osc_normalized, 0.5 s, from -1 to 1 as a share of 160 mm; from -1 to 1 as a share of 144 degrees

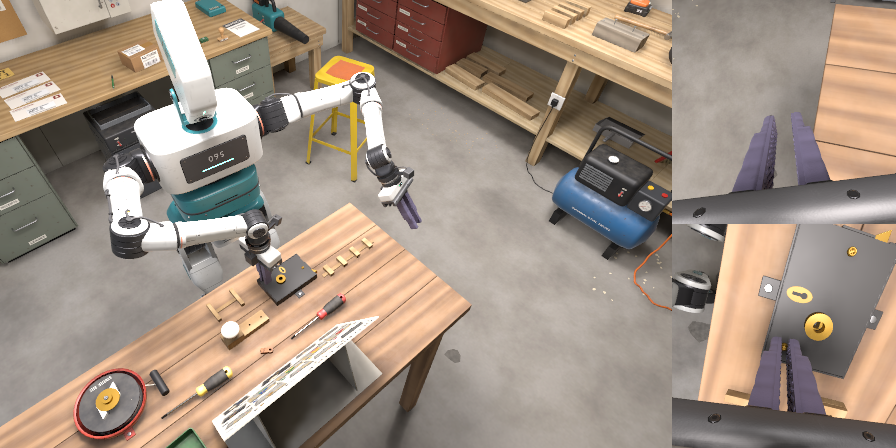R 408 -18 919, 0 0 -100, 97 25 0, 7. L 530 467 982, 52 25 -82, 43 -90 0, 18. Base. Camera 1171 -279 2103, -53 36 -77, 56 83 0

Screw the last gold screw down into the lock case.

[-0.002, 0.004, 0.002, 0.000, -0.001, -0.447, 1.00, 0.000, 0.000, 0.000, 0.000, 0.000, 0.000, 0.72, 0.000, 0.000, 0.000]
